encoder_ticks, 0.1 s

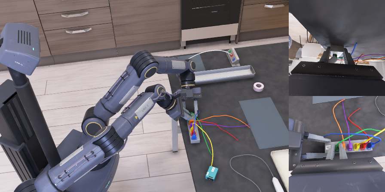R joints -59 86 42 36 -84 64 62, 393 450 42, 57 34 -75, 52 -85 1, 12. L joints 28 32 -47 82 52 93 38, 382 486 20, 39 -64 -66, 86 51 0, 40. Torso joints 374. Camera 790 -529 1204, -39 61 -69, 88 48 -7
1378,3028,2521,2458,1092,2781,2755,12,2361,2417,1514,2985,2636,3103,2475,40,374

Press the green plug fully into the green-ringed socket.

1378,3031,2521,2451,1093,2781,2750,13,2363,2419,1515,2985,2638,3105,2475,30,374
